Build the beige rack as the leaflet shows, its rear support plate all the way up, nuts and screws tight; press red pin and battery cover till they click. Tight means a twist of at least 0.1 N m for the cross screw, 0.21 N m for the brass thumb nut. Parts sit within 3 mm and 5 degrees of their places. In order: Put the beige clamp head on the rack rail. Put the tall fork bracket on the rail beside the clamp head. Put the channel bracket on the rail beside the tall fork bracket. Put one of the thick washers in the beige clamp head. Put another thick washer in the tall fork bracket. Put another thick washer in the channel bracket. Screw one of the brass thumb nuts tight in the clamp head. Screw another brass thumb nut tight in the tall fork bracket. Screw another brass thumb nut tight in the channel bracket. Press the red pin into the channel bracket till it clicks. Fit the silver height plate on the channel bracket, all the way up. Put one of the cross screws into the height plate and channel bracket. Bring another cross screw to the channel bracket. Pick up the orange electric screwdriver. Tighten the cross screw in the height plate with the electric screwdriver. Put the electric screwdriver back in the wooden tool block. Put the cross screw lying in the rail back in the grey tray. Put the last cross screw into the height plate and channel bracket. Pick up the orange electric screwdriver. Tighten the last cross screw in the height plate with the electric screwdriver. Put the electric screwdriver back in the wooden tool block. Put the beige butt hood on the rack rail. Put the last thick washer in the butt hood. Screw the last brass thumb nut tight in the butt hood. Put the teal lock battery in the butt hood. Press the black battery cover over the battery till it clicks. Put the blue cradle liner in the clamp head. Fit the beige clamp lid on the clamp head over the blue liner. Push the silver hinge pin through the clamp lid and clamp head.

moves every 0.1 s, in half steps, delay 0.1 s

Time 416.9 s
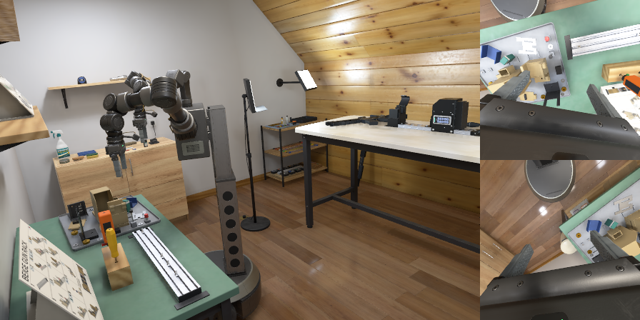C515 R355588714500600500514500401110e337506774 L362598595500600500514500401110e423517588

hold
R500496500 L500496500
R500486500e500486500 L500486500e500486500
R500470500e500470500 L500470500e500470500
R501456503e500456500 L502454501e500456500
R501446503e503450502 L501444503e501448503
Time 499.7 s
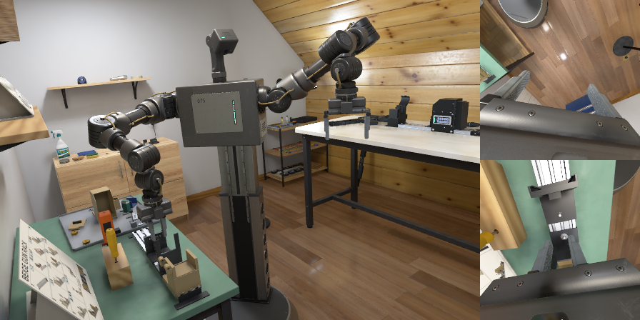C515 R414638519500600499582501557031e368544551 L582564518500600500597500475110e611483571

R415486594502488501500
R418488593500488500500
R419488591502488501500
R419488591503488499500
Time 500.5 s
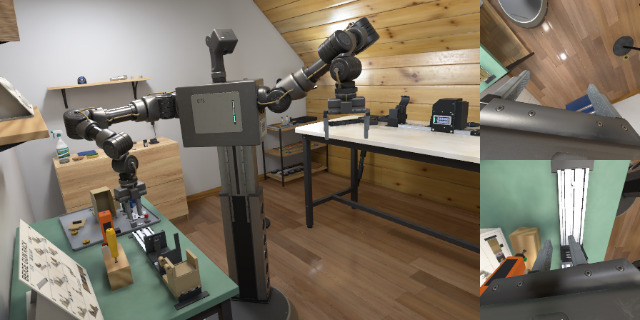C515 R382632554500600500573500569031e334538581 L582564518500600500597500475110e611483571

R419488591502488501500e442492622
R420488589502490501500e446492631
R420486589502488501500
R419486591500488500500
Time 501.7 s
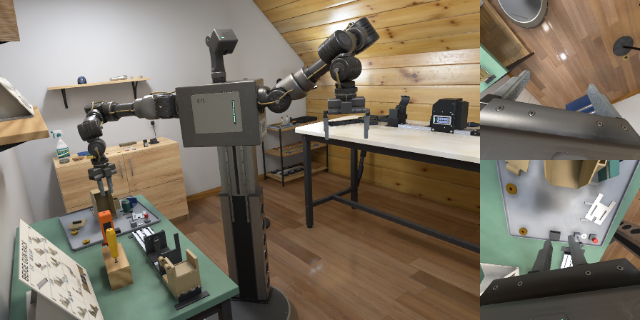C515 R335624606501600499555500584031e321538662 L582564518500600500597500475110e611483571

R417490590502488501500e536460583
R418494588500488500500e535446570
R419498591499488502500e533442553
R417500590501488503500e528454543
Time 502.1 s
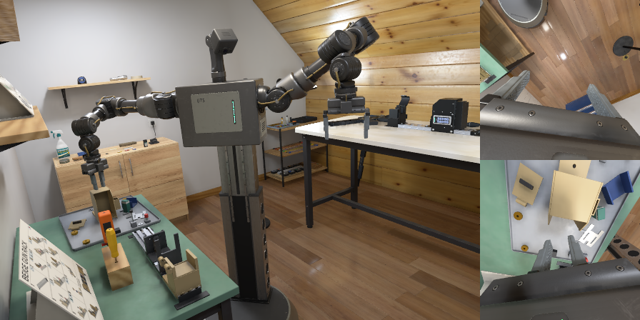C515 R320622624501600500548500588031e328532679 L582564518500600500597500475110e611483571

R417498590501488503500e525472536
R417498590500488500500
R416504592500488500500
R419506591500490500500
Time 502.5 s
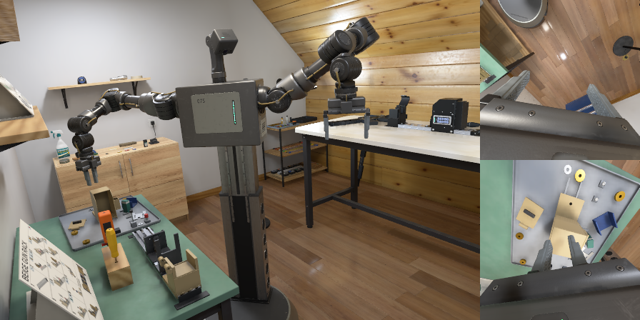C515 R304622641501600500541500591031e333525686 L582564518500600500597500475110e611483571

R424524583501490503500
R437554569501492503500
R451586554501492503500e479538473
R463604541500494500500e472548462
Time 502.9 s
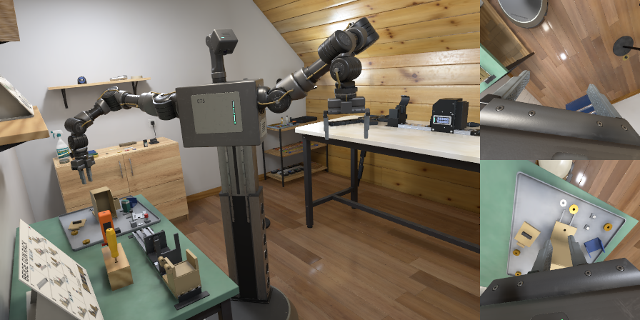C515 R289627657500600500535500594031e333525686 L582564518500600500597500475110e611483571

R469610532e469556455
R473606528500496500500
R477594523
R482572517501498503500
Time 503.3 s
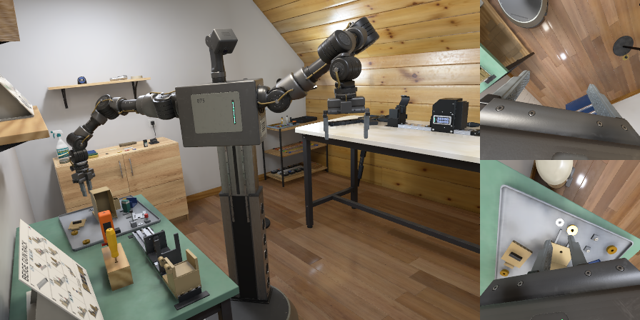C515 R282647665501600500532500595031e327535677 L582564518500600500597500475110e611483571

R488546512501498503500e480520455
hold
R501506503
hold
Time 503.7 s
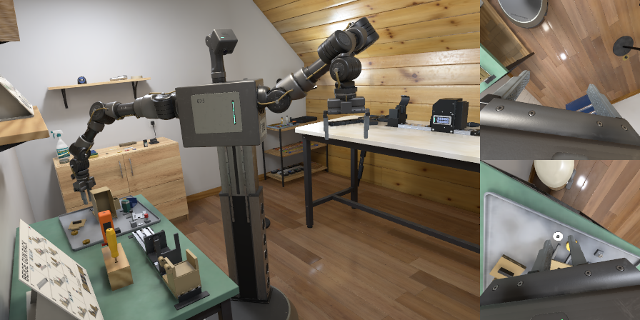C515 R280657668500600500530500595031e324540668 L582564518500600500597500475110e611483571

hold
R501512494
R503526488
R503538488
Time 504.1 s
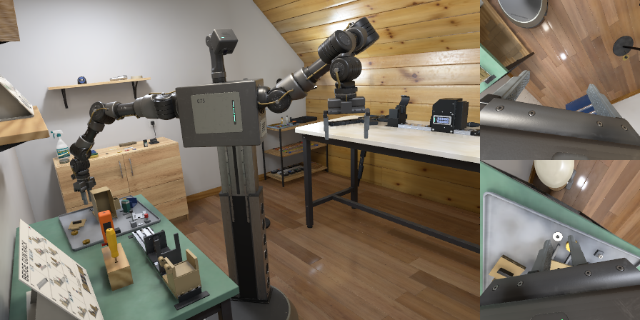C515 R280658667500600500530500595031e323540668 L582564518500600500597500475110e611483571

R505544491
R505540496
R503532499
R502516501
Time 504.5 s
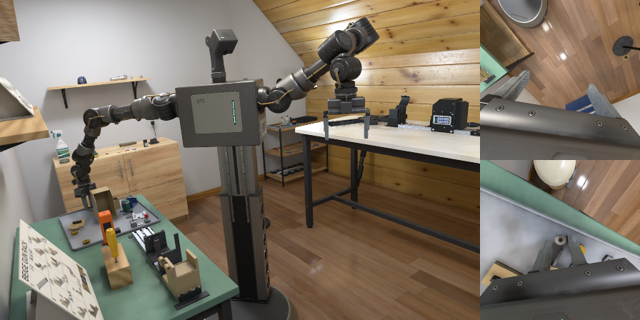C515 R281665665500600500530500595031e320544656 L582564518500600500597500475110e611483571

hold
hold
hold
hold
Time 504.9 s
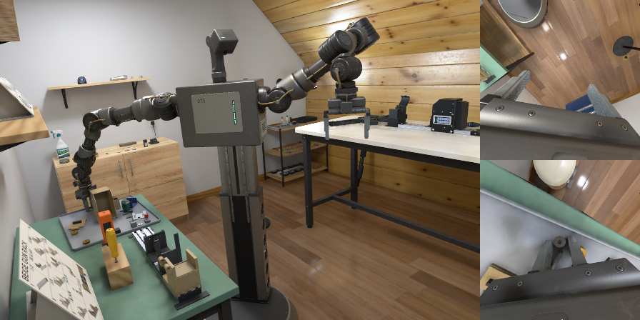C515 R281667666500600500530500595031e320546654 L582564518500600500597500475110e611483571

R498502499500500500482
hold
hold
R499504502
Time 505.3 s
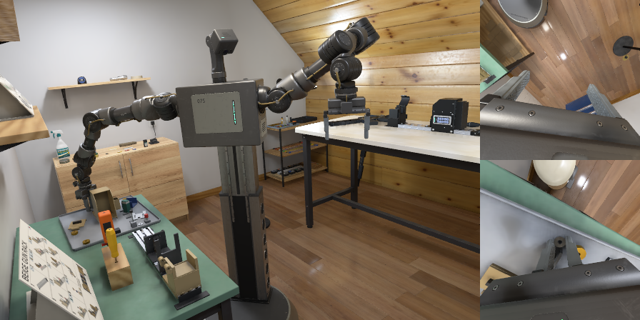C515 R281667666500600500530500595021e320546654 L582564518500600500597500475110e611483571

R499492502
R499474502
R501446498e510444560
R510420492498502499500e518428574 Le500498500
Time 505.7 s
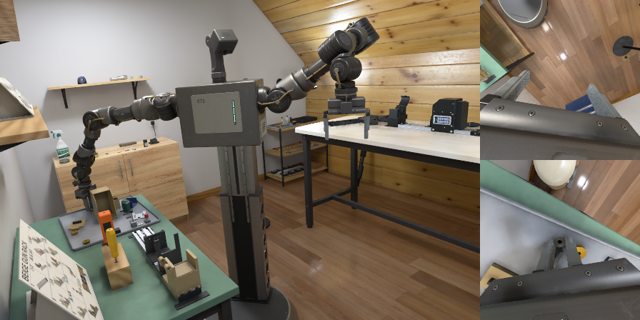C515 R281666666500600500530500595021e320544656 L582564518500600500597500475110e611483571

R519398484498504499500
R524386475
R529382468501504498500
R529386468501504498500
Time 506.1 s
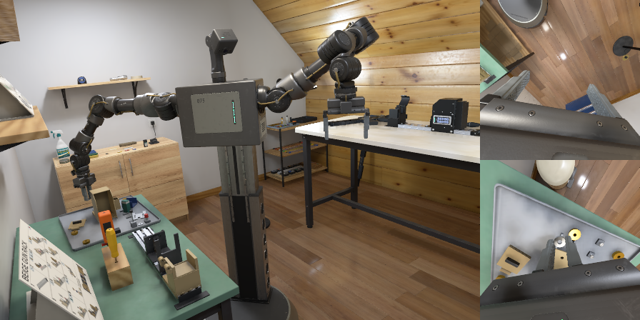C515 R283648663499600499532501595021e325529671 L582564518500600500597500475110e611483571

R535394462501506498500
R543404452501506498500
R560428436499508497500
R573462423498510499500
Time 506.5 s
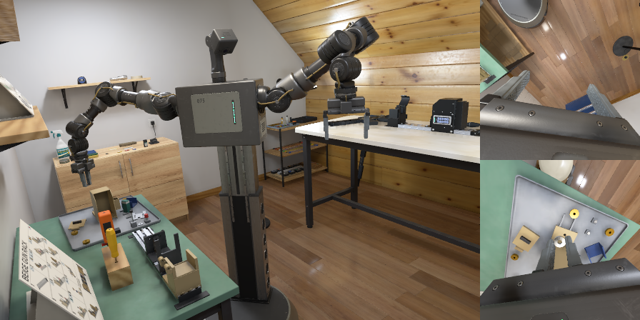C515 R289629657499600500535500594021e331516680 L582564518500600500597500475110e611483571

R583488413498514499500
R584500408499514497500
R584502408499514497500e484524481
R584502408501512498500e479528473
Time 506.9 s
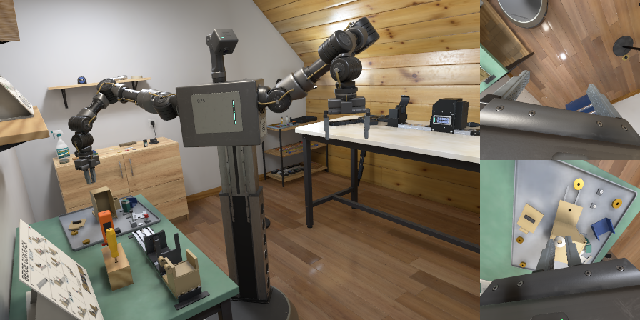C515 R305622640499600500542500591021e332514680 L582564518500600500597500475110e611483571

R586502409500512500500e474536466
R585502411500512500500
R583506410498512499500
R585512411501512498500
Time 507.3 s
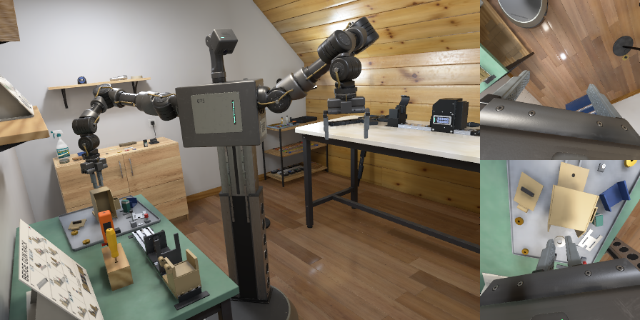C515 R321622623499600500550500587021e327520674 L582564518500600500597500475110e611483571

R585516411501514498500
R583516410500514500500
R583516410500514500500
R582514412500512500500
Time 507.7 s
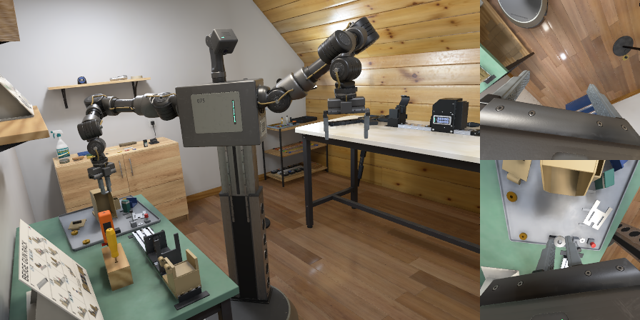C515 R337625606500600500557500582021e320532658 L582564518500600500597500475110e611483571

R583514413500512500500
R579514417500512500500e496552371
R577514420500512500500e504528367
R574512416500512500500e512508360
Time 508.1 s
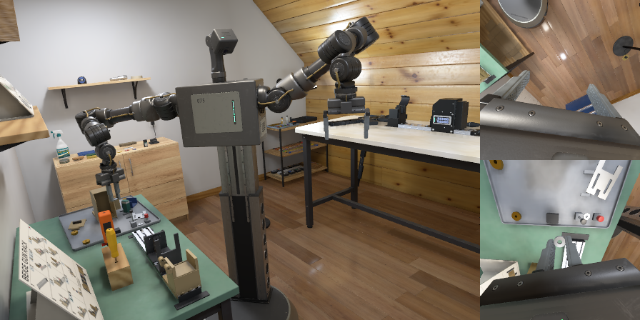C515 R353628589500600500564500577021e318546635 L582564518500600500597500475110e611483571

R580514415500512500500e523502355
R583516413500512500500e536492349
R583516413500512500500e546478350
R585514411501512498500e558470355
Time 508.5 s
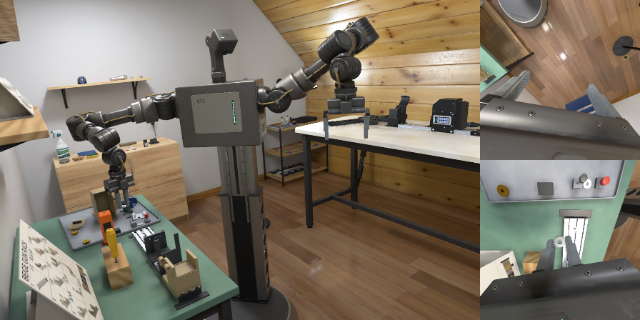C515 R367630573500600500569500572021e322547607 L582564518500600500597500475110e611483571

R585514411499512497500e565464366
R585514411498512499500e576460371
R583514413498512499500e582474384
R582514412500512500500e583490398
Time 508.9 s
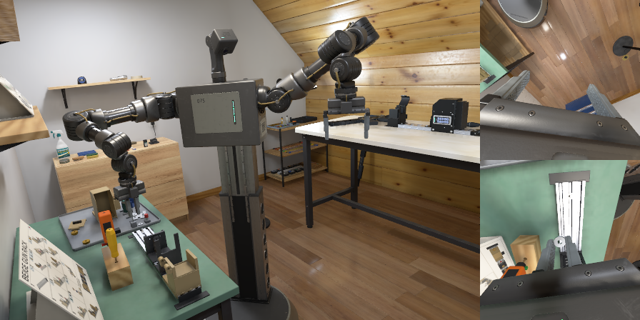C515 R384633556500600500575500566021e334540580 L582564518500600500597500475110e611483571

R583514413500512500500
R581520413500512500500
R578530418498512499500
R571544426498512499500
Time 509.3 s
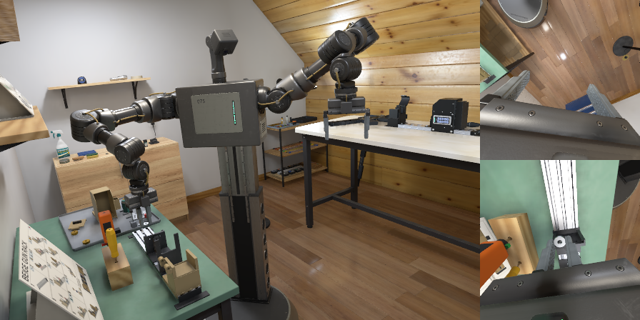C515 R399636539500600501580500560021e351540562 L582564518500600500597500475110e611483571

R559554438498508499500
R541554455498506499500
R526546473
R509526489
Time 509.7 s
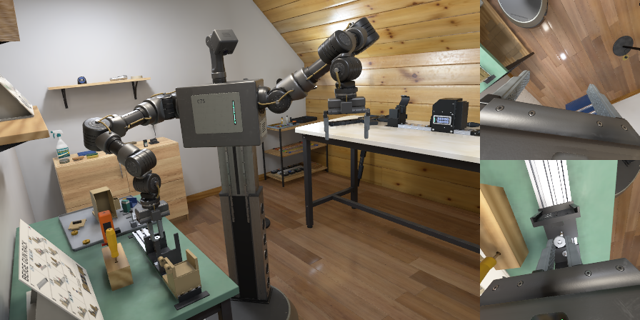C515 R411646526500600501584499555021e365548553 L582564518500600500597500475110e611483571

hold
hold
R499500502
hold
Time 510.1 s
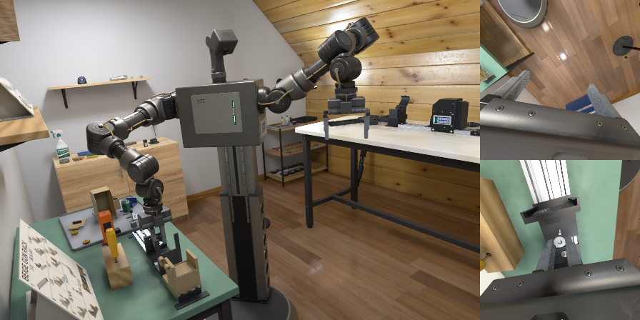C515 R413649524501600500584500554021e367551552 L582564518500600500597500475110e611483571

R500512500
R501526498e512512496
R501540498
R501542498
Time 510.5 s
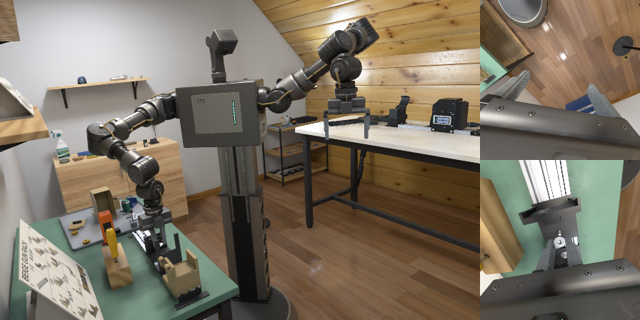C515 R413650524501600500584500554021e368552552 L582564518500600500597500475110e611483571

R500538500
R500526500
R499516502
hold
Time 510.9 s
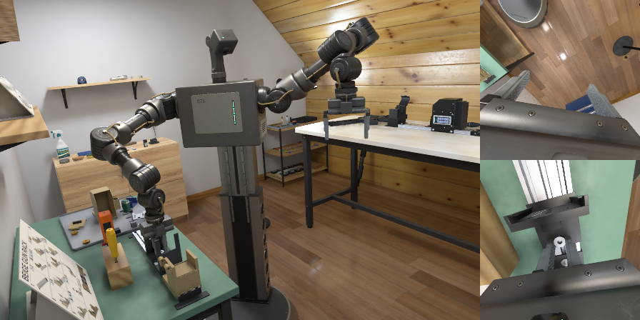C515 R413658524501600500584499554021e369556552 L582564518500600500597500475110e611483571

hold
hold
R500508500
R500514500
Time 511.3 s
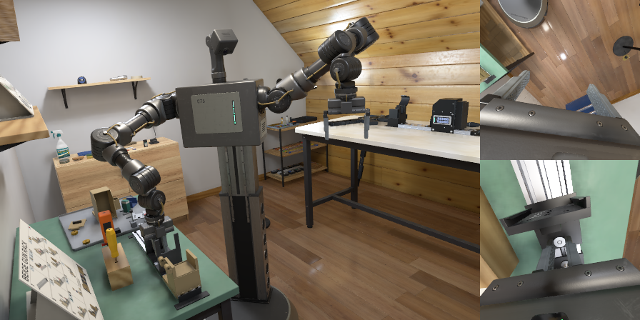C515 R413659524501600500584500554021e369557552 L582564518500600500597500475110e611483571

R500514500
hold
hold
R502500501500502500510
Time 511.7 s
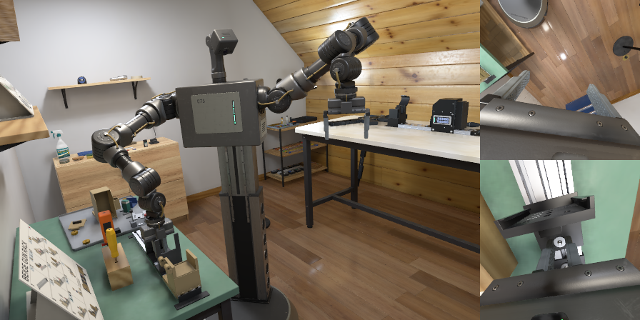C515 R413661524501600500584500554021e370559552 L582564518500600500597500475110e611483571

hold
hold
hold
R500498500
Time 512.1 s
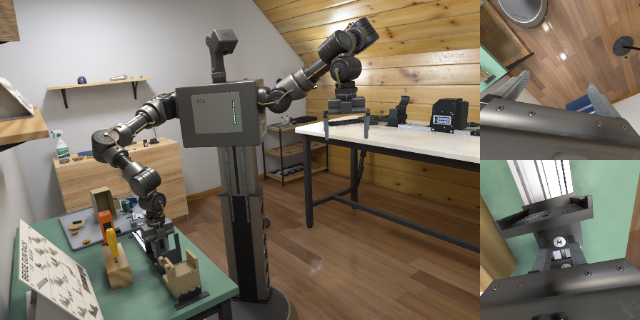C515 R413661524501600500585500553031e370559552 L582564518500600500597500475110e611483571

R500486500
R498474499
R497462501
R497462501
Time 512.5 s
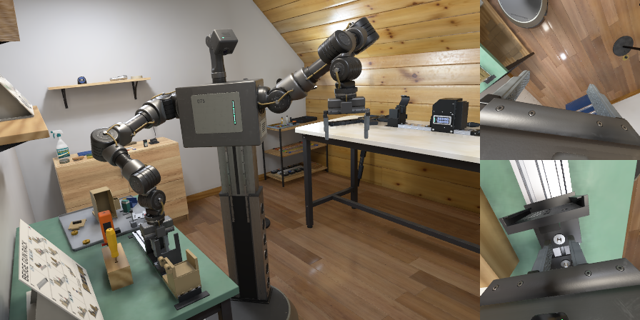C515 R413658524501600500585500553031e370557552 L582564518500600500597500475110e611483571

R500472500
hold
hold
hold
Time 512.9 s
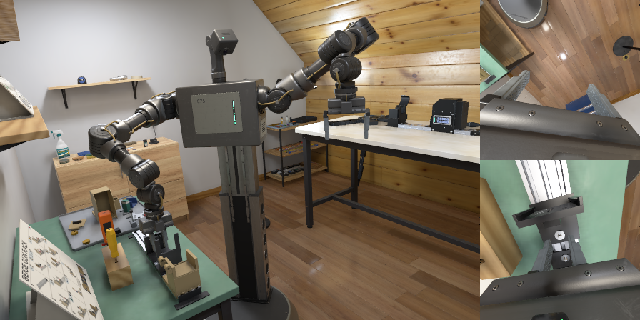C515 R413654524501600500585500553031e368554552 L582564518500600500597500475110e611483571

R499484502500500500507
R497464505
R488442521500498500500e476452504
R475432541e457446516
R457430563502496501500
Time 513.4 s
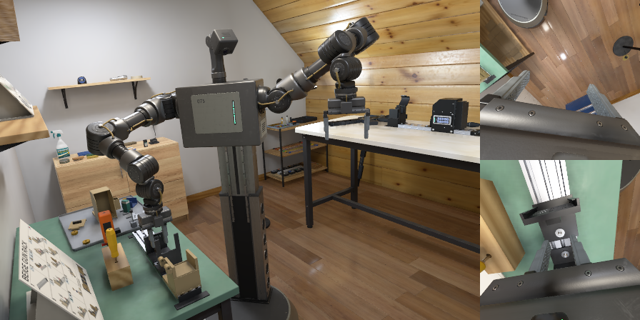C515 R412648525501600500584500554038e366550553 L582564518500600500597500475110e611483571

R443440578500496500500
R429464590500496500500
R421488592500496500500
R414508588502494501500
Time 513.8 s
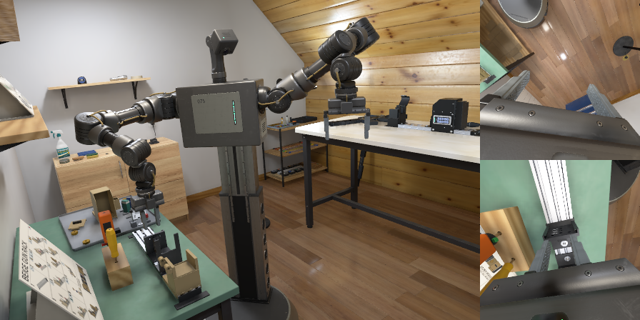C515 R404637537500600499583500556038e352541561 L582564518500600500597500475110e611483571

R410520583502494501500e419506587
R408528578503494499500e424510594
R403528572500494500500e428508604
R399528563500494500500
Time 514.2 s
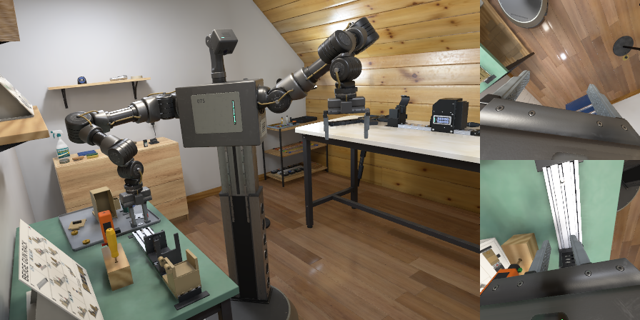C515 R386639555500600500581500559038e336543578 L582564518500600500597500475110e611483571

R395528558500494500500
R391528548
R388526542500496500500
R384526533500494500500
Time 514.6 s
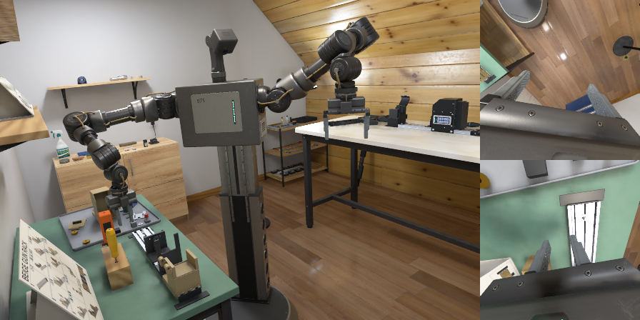C515 R365645567500600500578500562038e325544599 L582564518500600500597500475110e611483571

R381528526e478492575
R384528518500494500500e485496559
R381526512499494502500e491498541
R386524506
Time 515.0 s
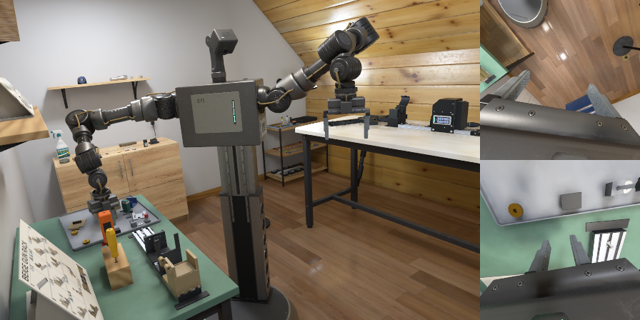C515 R343650572501600500576499565038e320544614 L582564518500600500597500475110e611483571

R394522501499496502500
R414520499
R435514496500496500500
R464508494
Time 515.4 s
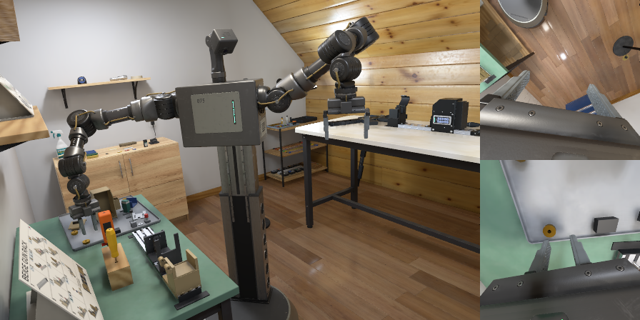C515 R323655573500600500574500567038e319544619 L582564518500600500597500475110e611483571

hold
hold
hold
hold
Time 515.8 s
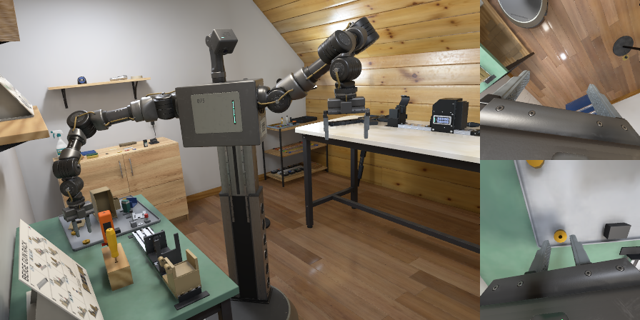C515 R318656572501600500574500568038e319545618 L582564518500600500597500475110e611483571

hold
R502500501
hold
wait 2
R501514498
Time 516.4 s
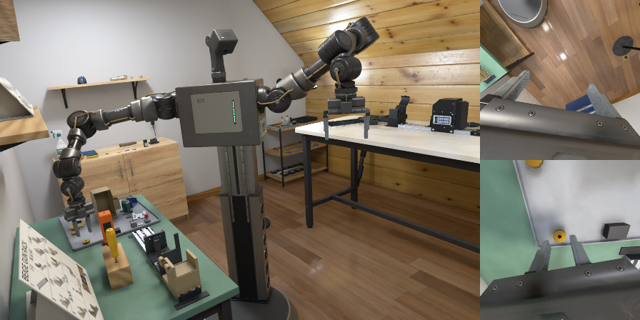C515 R318656572500600500574500568038e319545618 L582564518500600500597500475110e611483571

R503528495499502502500
R504540493
R501542494
R499538497
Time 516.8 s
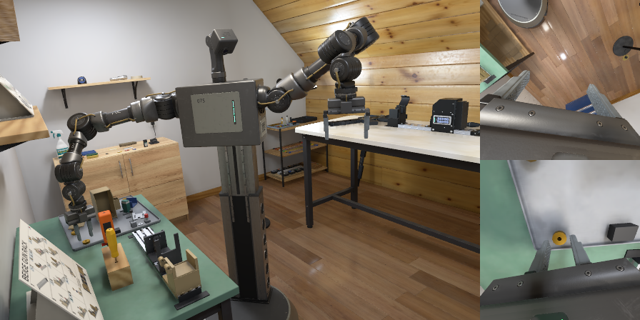C515 R319661571500600500574500567038e320547616 L582564518500600500597500475110e611483571

R500530500
hold
hold
R500500500
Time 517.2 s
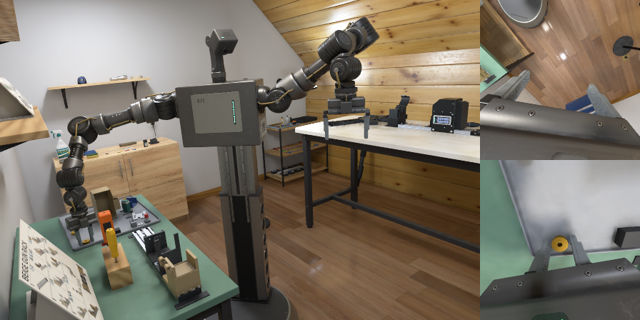C515 R319666571500600500574501567038e321551613 L582564518500600500597500475110e611483571

hold
hold
R500500500500500500482
hold
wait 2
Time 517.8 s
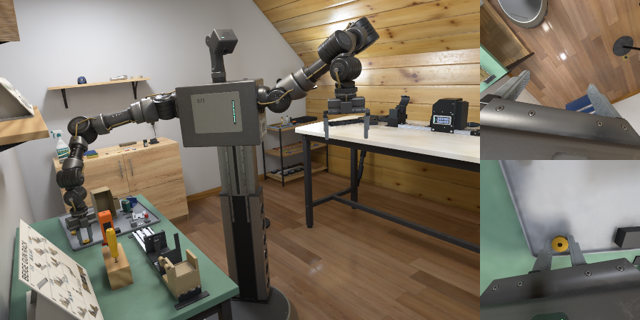C515 R319666571500600499574501567029e321551613 L582564518500600500597500475110e611483571

R500488500
R500468500
R508444498
R525422497e490456517
